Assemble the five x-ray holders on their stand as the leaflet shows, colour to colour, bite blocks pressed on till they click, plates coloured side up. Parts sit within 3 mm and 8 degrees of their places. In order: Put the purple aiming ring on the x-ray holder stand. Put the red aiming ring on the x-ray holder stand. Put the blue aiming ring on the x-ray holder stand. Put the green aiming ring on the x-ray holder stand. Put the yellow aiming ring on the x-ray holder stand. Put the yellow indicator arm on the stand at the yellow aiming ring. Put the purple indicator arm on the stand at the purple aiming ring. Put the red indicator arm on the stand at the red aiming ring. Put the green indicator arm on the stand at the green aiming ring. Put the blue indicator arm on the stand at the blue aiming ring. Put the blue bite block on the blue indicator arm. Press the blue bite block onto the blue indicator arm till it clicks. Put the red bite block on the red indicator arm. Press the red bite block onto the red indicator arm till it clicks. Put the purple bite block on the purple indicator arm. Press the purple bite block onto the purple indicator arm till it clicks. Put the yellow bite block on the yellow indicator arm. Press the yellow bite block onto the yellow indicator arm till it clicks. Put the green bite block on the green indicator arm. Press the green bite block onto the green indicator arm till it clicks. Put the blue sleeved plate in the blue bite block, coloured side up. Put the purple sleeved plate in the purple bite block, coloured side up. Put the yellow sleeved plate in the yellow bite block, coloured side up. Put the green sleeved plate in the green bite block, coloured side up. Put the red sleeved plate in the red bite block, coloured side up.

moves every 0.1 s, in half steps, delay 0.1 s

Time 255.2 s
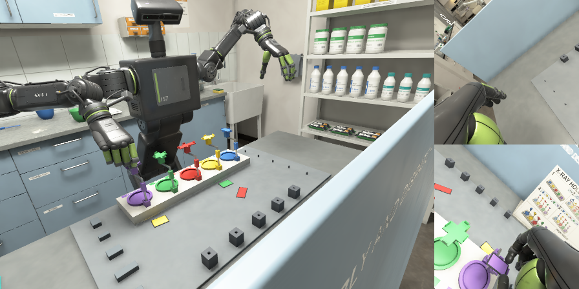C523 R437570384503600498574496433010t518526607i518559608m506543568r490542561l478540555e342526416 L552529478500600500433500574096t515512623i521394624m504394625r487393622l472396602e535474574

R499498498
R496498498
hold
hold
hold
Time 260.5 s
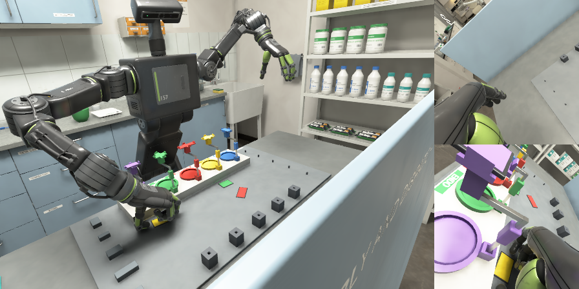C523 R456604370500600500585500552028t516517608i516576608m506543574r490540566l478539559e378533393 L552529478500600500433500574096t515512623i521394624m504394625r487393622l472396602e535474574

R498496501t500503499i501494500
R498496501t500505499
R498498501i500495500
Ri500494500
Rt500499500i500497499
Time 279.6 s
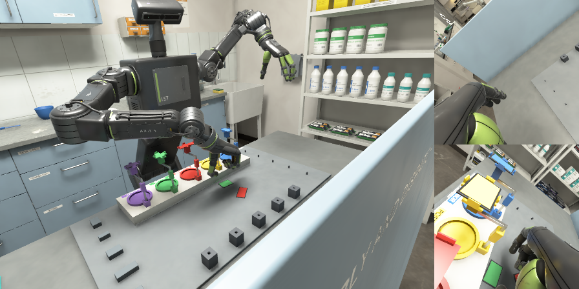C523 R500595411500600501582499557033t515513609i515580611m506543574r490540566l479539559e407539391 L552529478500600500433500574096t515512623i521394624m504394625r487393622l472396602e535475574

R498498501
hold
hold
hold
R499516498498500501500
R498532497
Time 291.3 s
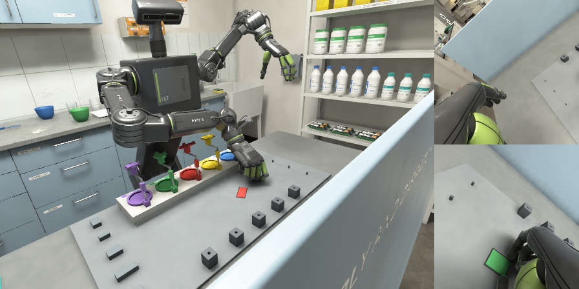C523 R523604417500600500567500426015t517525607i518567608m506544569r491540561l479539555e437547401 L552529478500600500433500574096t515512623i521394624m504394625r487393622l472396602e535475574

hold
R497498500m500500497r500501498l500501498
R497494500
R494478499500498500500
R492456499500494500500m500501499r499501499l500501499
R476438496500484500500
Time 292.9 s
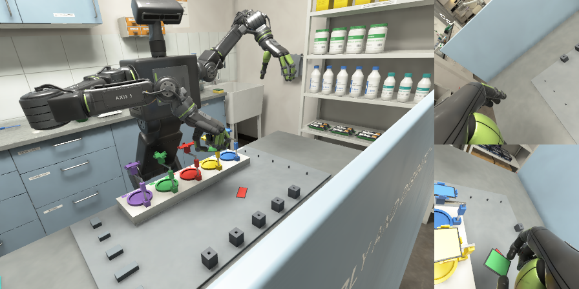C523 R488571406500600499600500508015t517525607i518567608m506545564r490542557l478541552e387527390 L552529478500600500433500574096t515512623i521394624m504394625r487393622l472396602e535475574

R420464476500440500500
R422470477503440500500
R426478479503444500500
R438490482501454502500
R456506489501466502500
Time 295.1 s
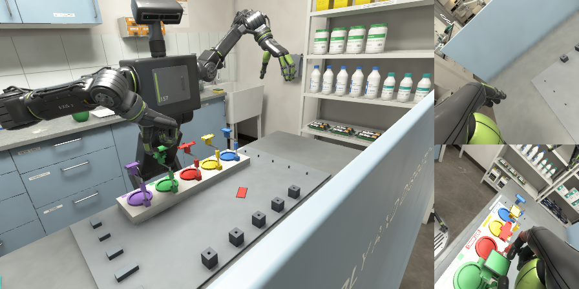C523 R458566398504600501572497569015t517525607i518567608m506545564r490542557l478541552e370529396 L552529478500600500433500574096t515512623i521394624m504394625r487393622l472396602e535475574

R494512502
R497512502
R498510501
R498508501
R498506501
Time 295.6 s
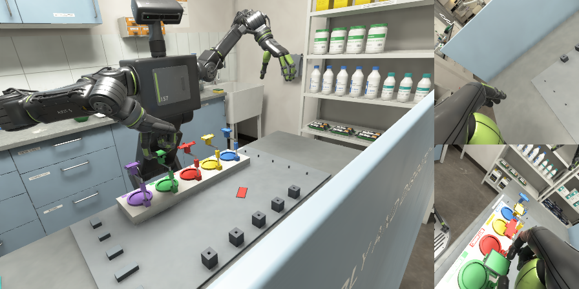C523 R457569398504600502572496569015t517525607i518567608m506545564r490542557l478541552e369530396 L552529478500600500433500574096t515512623i521394624m504394625r487393622l472396602e535475574

R500504503
Re500496500
R501498504
R504498505499500498500
R504500505
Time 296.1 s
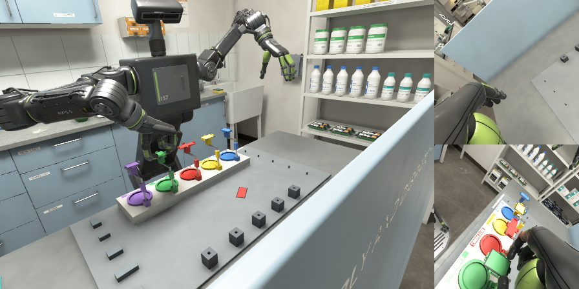C523 R457570399504600502572496569015t517525607i518567608m506545564r490542557l478541552e369530396 L552529478500600500433500574096t515512623i521394624m504394625r487393622l472396602e535474574

R501498504
R500498503
hold
hold
Rt499502499i500497499
Rt499500500i500499500
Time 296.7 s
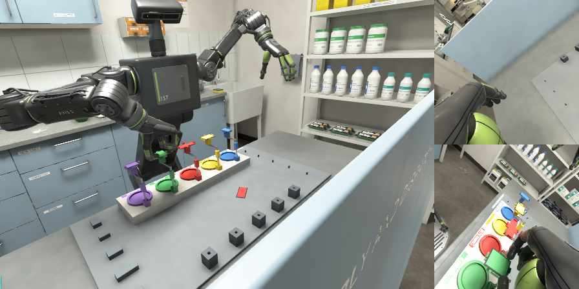C523 R458570399504600502572496569015t517525607i517567608m506545564r490542557l478541552e369530396 L552529478500600500433500574096t515512623i521394624m504394625r487393622l472396602e535474574

Rt500498500i500502500
Rt500495500i500505500
Rt500494500i499508499m500499502r500500502l500500502
Rm500499505l501498503
Rt499499499i499503499m500500506r501497504l501498503
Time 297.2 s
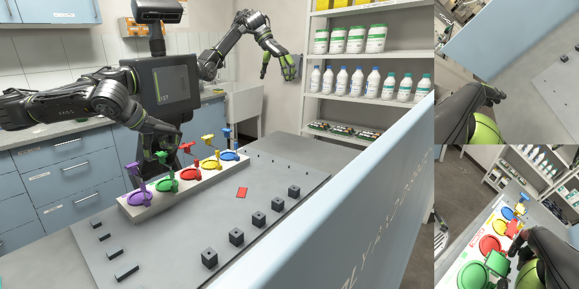C523 R458570399504600502572496569024t517519607i517574608m506544567r490542559l478541554e369530396 L552529478500600500433500574096t515512623i521394624m504394625r487393622l472396602e535474574

Rm500500506r501497504l500499502
Rm500500505l500500502
Ri500499500r500500502l500500502
hold
Rr500500502l500500502
Rr500500502
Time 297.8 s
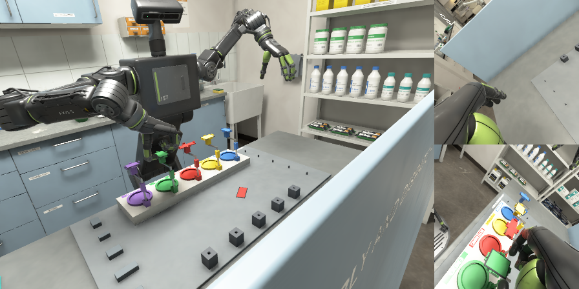C523 R458570399504600502572496569024t516520606i516574607m506544574r491539564l478539558e369530396 L552529478500600500433500574096t515512623i521394624m504394625r487393622l472396602e535474574

R500486503t500501500i500499500r500501502l501500502
R501468502500502500500t501503500i501496499m500500498r500501499l501500499
R520462503500512500500t501500500i500500501m500500501r500501501l500500501
R548476503500526500500i500501500
R571500503500538503500
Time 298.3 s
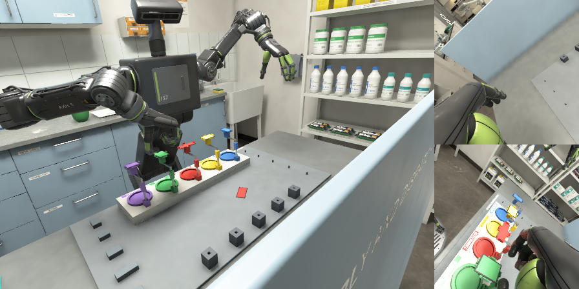C523 R463565399504600501578496562023t517521606i517573608m506544574r491540566l479539559e372529395 L552529478500600500433500574096t515512623i521394624m504394625r487393622l472396602e535474574

R584524504500546503500i500501500e549500482
R586536504498548501500e551500484
R585544505500548500500e559504485
R584548504500546500500
R584552504500546500500
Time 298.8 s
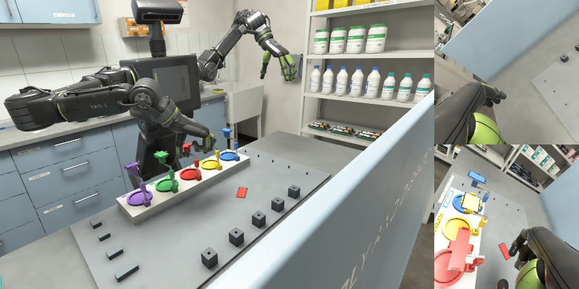C523 R485575399502600500597498524024t517520606i517573608m506544575r491540566l478539560e387530391 L552529478500600500433500574096t515512623i521394624m504394625r487393622l472396602e535474574

R581554503500546500500
R581556503498546501500
R575556502498542501500
R568554503499538498500
R555546503499532498500
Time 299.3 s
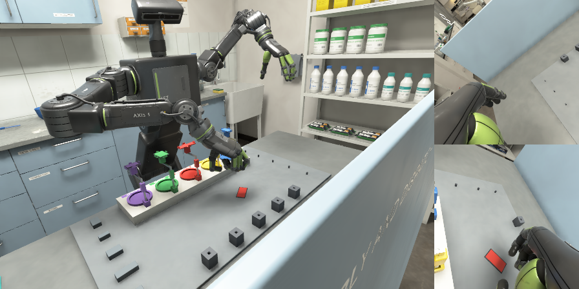C523 R507590400500600500599500484024t517520606i517573608m506544575r491540566l478539560e407536390 L552529478500600500433500574096t515512623i521394624m504394625r487393622l472396602e535474574

R538536503500524500500
R521524501500514500500
hold
hold
hold
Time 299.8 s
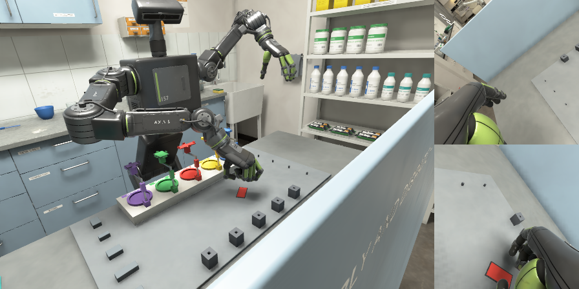C523 R512595400500600500596500473024t517520606i517573608m506544575r491540566l478539560e414539391 L552529478500600500433500574096t515512623i521394624m504394625r487393622l472396602e535474574

hold
hold
R497498500
hold
R497498500
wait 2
R498516501498502501500
R497534502
R497536502499502498500
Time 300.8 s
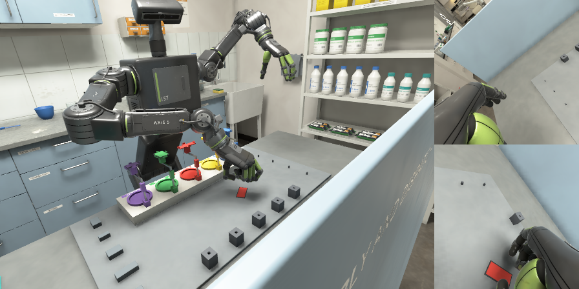C523 R512598400500600500596500472024t517520606i517573608m506544575r491540566l478539560e414541392 L552529478500600500433500574096t515512623i521394624m504394625r487393622l472396602e535474574

R497528500
R497522500e504506502
R498514501500500500500
R498506501
hold
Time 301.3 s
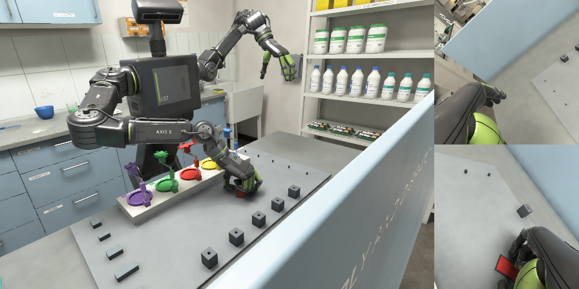C523 R512605400500600499596500472024t517520606i517573607m506544575r491540566l478539560e414543392 L552529478500600500433500574096t515512623i521394624m504394625r487393622l472396602e535474574

hold
Rt500504500i500495500
hold
Rt500504500
Rt500503500i500496500
Ri500496500
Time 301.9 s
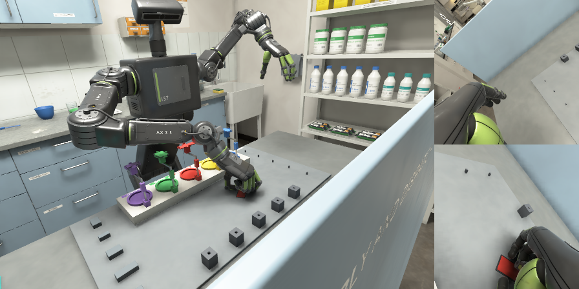C523 R512605400500600499596499472017t517524606i517569607m506544575r491540566l478539560e414543392 L552529478500600500433500574096t515512623i521394624m504394625r487393622l472396602e535474574

Rt500502500i500496500
Rt501503500i501496500
Rt501504501i501496501
Ri500496501
Rt500501499i500499499m500500499r500500499
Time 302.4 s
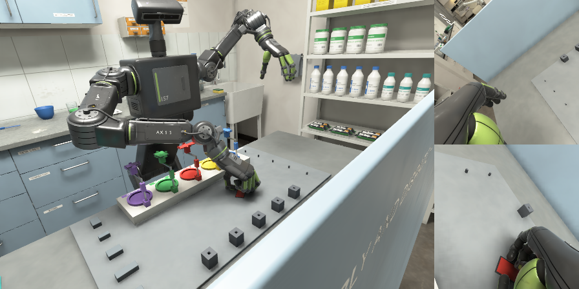C523 R512604400500600499596500472013t517527607i518564608m506544575r491540566l478539560e414543392 L552529478500600500433500574096t515512623i521394624m504394625r487393622l472396602e535474574

Rt500503498i500497498m500500497r500500497l501500497
hold
Rt500504499i500495499m500500497r500500497
Rm500500497r499500497l500500498
R499500498
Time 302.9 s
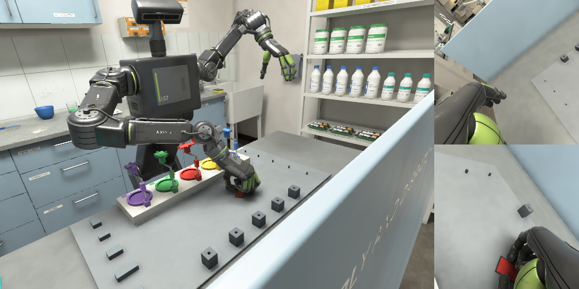C523 R512604400500600499596500472012t517527607i517565608m506544571r491540563l479539557e414543392 L552529478500600500433500574096t515512623i521394624m504394625r487393622l472396602e535474574

Rt500504498i501495498m500500497r500500497l500500498
hold
R499498498m500500497r500501498l501501498
R499494498
R497480500500498500500m500500497r500501498l500501498
R497458502500496500500
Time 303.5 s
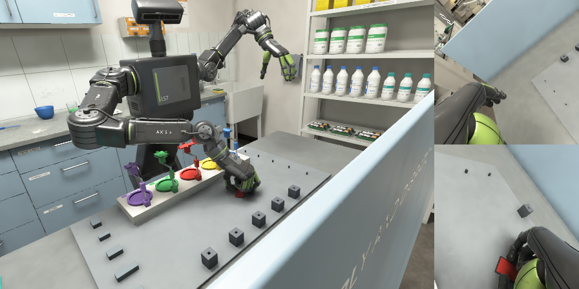C523 R512604400500600499596500472012t517527607i518565608m507544566r490541559l479540553e414542392 L552529478500600500433500574096t515512623i521394624m504394625r487393622l472396602e535474574

R488444507500484500500
R474442512500462500500r499502499
R467444516500444500500
R462450517500436500500
R459454516502432499500
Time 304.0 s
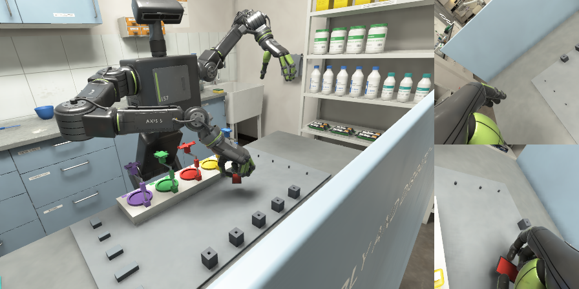C523 R507590403500600499600500503012t517527607i518565608m507544564r490543557l478541552e407535390 L552529478500600500433500574096t515512623i521394624m504394625r487393622l472396602e535474574

R458456517502430499500
R459460519500430500500
R460462521501430502500
R460462521501430502500
R460462521501428502500e520490500
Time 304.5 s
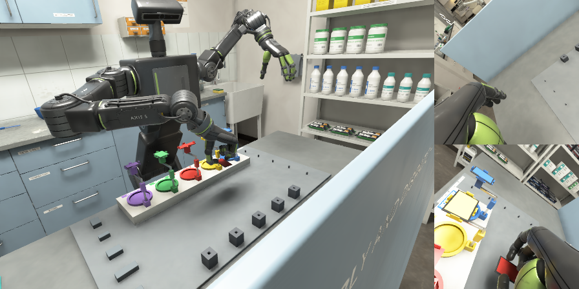C523 R496579407501600499578500562012t517527607i518565608m507544564r490543557l478541552e405534390 L552529478500600500433500574096t515512623i521394624m504394625r487393622l472396602e535474574

R459462519501428502500e523488500
R457464520501430502500e526488500
R457464520501430502500e531488501
R459466519500428503500e532486503
R459464519498428501500
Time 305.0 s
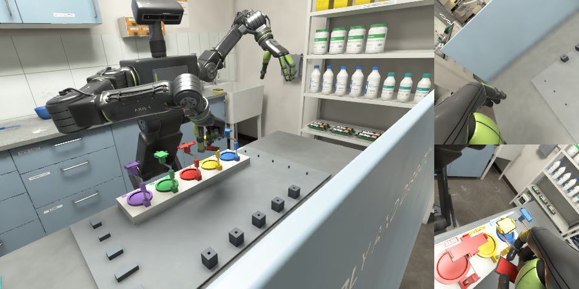C523 R486570412501600500525499597012t517527607i518565608m507544564r490543557l478541552e411530390 L552529478500600500433500574096t515512623i521394624m504394625r487393622l472396602e535475574

R457466520498428501500
R457470520500428503500
R457470520500430503500e525476503
R460476521500432503500e521452504
R462486517500436503500e514440505
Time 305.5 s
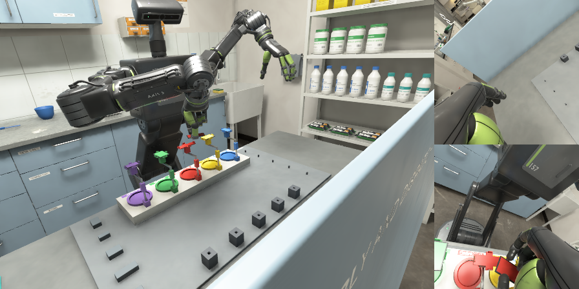C523 R475562417501600500460500592012t517527607i518565608m507544564r490543557l478541552e416524391 L552529478500600500433500574096t515512623i521394624m504394625r487393622l472396602e535474574

R471504512501450502500e509450505
R482522509501472502500e505476504
R491524505500488500500e504488502
Re503498500
hold
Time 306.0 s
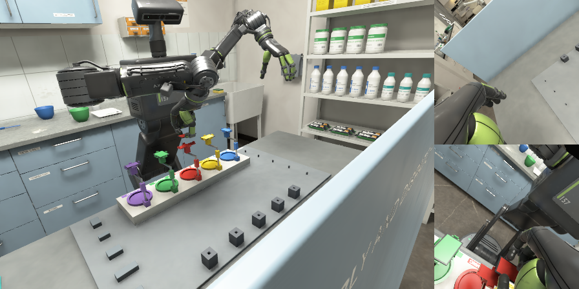C523 R470565420500600501433500574012t517527607i518565608m507544564r490543557l478541552e417516391 L552529478500600500433500574096t515512623i521394624m504394625r487393622l472396602e535475574

hold
hold
R494500492497500500500
R494502482497502500500
R494506479497502500500
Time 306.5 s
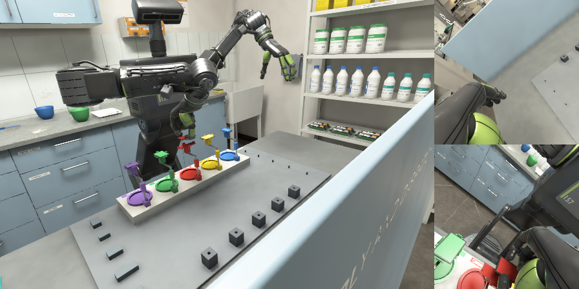C523 R470565418500600499434500575012t517527607i518565608m507544564r490543557l478541552e417517391 L552529478500600500433500574096t515512623i521394624m504394625r487393622l472396602e535474574

R496510485497502500500
R497512492
R496514498499500498500
R497512500
R498510501
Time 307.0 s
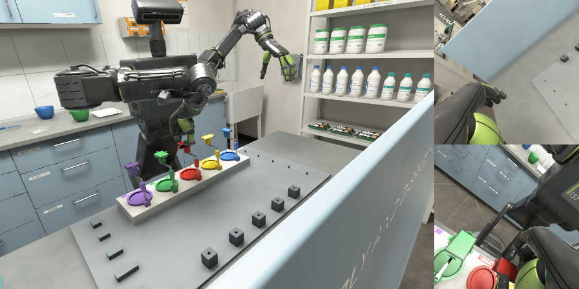C523 R469569415501600498434502575012t517527607i518565608m507544564r490543557l478541552e416519391 L552529478500600500433500574096t515512623i521394624m504394625r487393622l472396602e535474574

R498508501
R497506502
hold
R497498500
hold
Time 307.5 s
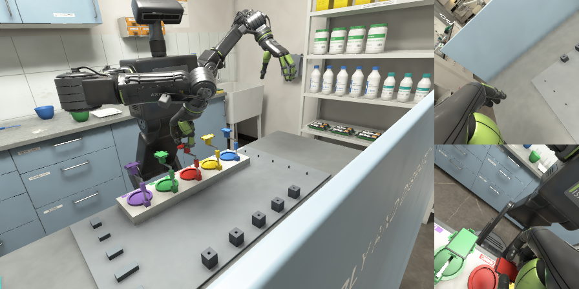C523 R469570415500600498434502575012t517527607i518565608m507544564r490543557l478541552e416519391 L552529478500600500433500574096t515512623i521394624m504394625r487393622l472396602e535474574

hold
R496498501
hold
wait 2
Rt500502499i501497499
Rt499500500i500499500
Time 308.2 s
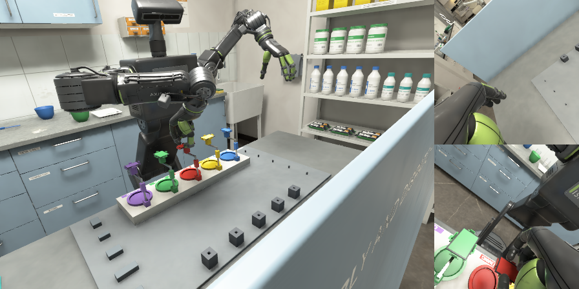C523 R469570415501600498434502575012t517527607i518565608m507544564r490543557l478541552e415519391 L552529478500600500433500574096t515512623i521394624m504394625r487393622l472396602e535474574

Rt500498500i500502500
Rt499495502i499505500
Rt500494501i499508500m500500503r500500502l500500502
Rt500496499i499505500m500500506r500498503
Rt500499498m500499507r500499503l500499505
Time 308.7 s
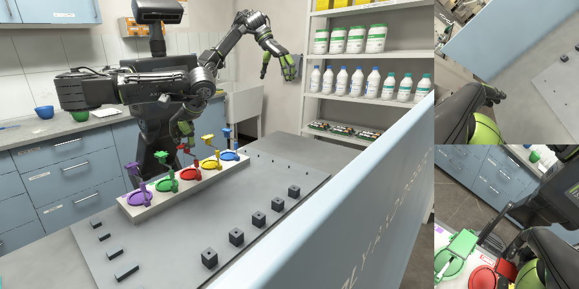C523 R469570415501600498434502575021t517522608i517571608m507544566r490542558l478541553e415519391 L552529478500600500433500574096t515512623i521394624m504394625r487393622l472396602e535474574

Rm500500506r500497504
Rr500498504l500500503
Rm500500502
Ri500500499r500500502l501500501
hold
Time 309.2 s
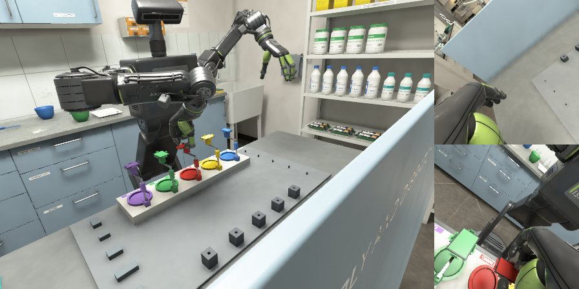C523 R469570415501600498434502575021t517522606i517572608m507543574r490539564l478540558e415519391 L552529478500600500433500574096t515512623i521394624m504394625r487393622l472396602e535474574

Rm500500501r500501502
R499486498500502500500l500499501
R499466496500506500500
R498452481500520500500e486472501
R498448461500540500500
R498452446500556500500
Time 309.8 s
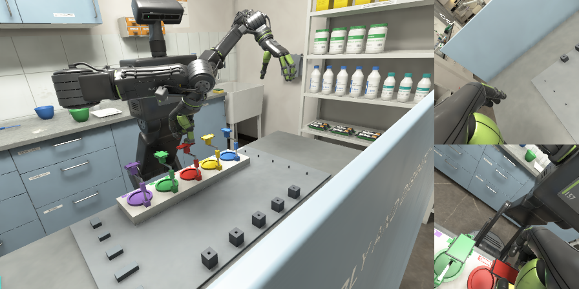C523 R469563412500600498443502582021t517522606i517572607m507543574r490540566l478539559e413515391 L552529478500600500433500574096t515512623i521394624m504394625r487393622l472396602e535475574

R498456436500564500500
R500462432502568499500
R500466432500570497500e462486499
R500470434500570500500
R501470433500572500500
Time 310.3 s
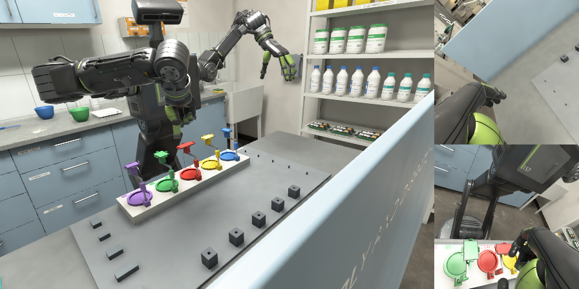C523 R470553394499600499501501600021t517522606i517572607m507543574r490540566l478539559e403512390 L552529478500600500433500574096t515512623i521394624m504394625r487393622l472396602e535474574

R501474436499568498500
R499476437499564498500
R500482447499554498500e477490503
R499490463499540498500
R500494477499524498500
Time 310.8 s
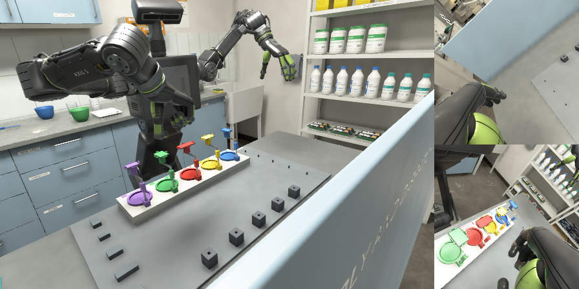C523 R470547378499600500555501583021t517522606i517572607m507543574r490540566l478539559e396511391 L552529478500600500433500574096t515512623i521394624m504394625r487393622l472396602e535474574

R499498493499510498500
hold
R500498503500500500500
hold
hold
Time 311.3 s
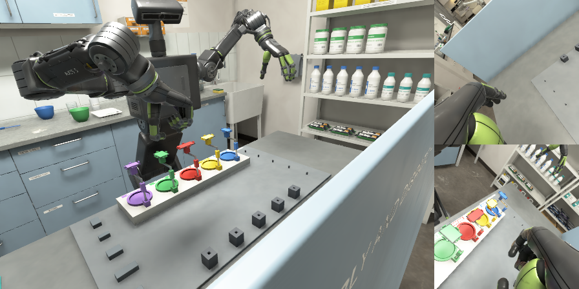C523 R471547376500600500562501578021t517522606i517572607m507543574r490540566l478539559e395511391 L552529478500600500433500574096t515512623i521394624m504394625r487393622l472396602e535474574

hold
hold
hold
hold
hold
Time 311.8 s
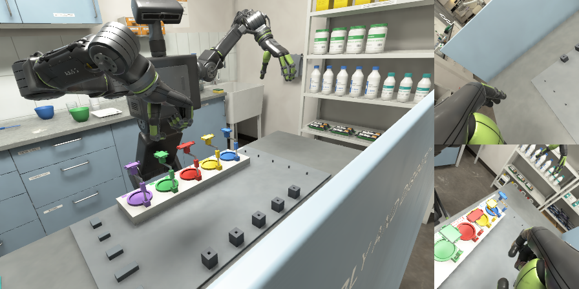C523 R471547376500600500562501579021t517522606i517572607m507543574r490540566l478539559e395511391 L552529478500600500433500574096t515512623i521394624m504394625r487393622l472396602e535474574

hold
hold
hold
hold
hold
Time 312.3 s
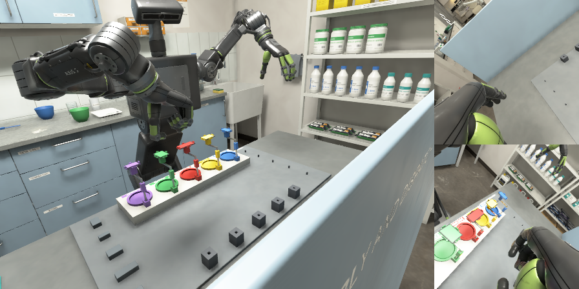C523 R471547376500600500562501579021t517522606i517572607m507543574r490540566l478539559e395511391 L552529478500600500433500574096t515512623i521394624m504394625r487393622l472396602e535474574

done
